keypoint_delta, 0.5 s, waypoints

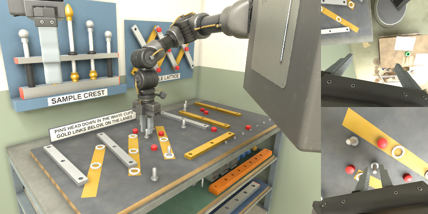R -52 378 894, 0 100 0, 79 0 -61, 26. L -169 57 375, 0 100 0, 41 0 -91, 110. Camera 433, 0 30 95, 100 -1 0

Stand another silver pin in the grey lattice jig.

R501503500519499484479499515 L500499499501501501501501501
